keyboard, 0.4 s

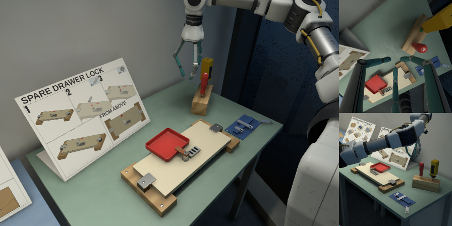R 93 409 843, 0 100 1, 95 1 -30, 32, tips 0 -22 200, 20 12 199, -19 11 199. Base. Camera 625, 2 58 81, 100 -3 0

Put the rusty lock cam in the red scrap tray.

> a11 f26 s105 q22 x1
